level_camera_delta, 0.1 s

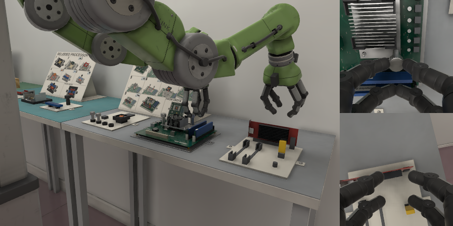R 338 172 741, 30 90 30, 71 0 -71, 30, tips 18 -23 147, 18 23 147, -18 23 147, -18 -23 147. L 99 235 903, 5 100 -4, 62 0 78, 14, tips 18 14 146, 18 -16 146, -18 -6 143, -18 5 142. Base. Camera 1192, 0 25 97, 100 -1 0

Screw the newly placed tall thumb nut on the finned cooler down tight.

R500500500500500500501t500499500i500501500m500500500r500500500 L493500495500560500486t500487495i500519492m500508496r500491496 B500500500
